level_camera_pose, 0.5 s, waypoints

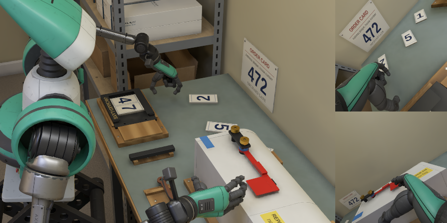R 120 905 1067, 19 28 94, 98 -10 -17, 96, tips 15 -12 123, 21 106 124, 4 106 125, -13 107 122, -28 104 102. L -15 1086 1787, -12 99 0, -99 -12 -13, 41, tips 15 -8 118, 15 -85 118, 6 -44 74, -10 -40 66, -21 -39 59. Base. Camera 1157, 0 55 84, 100 1 0
R530726517519528594598490483096t500500500i500500500m500500500r500500500l500500500 L496771697488599500401488487041t500500500i500500500m500500500r500500500l500500500 B500500500

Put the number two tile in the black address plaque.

L511772703494600497426493433041t500499500m500499499
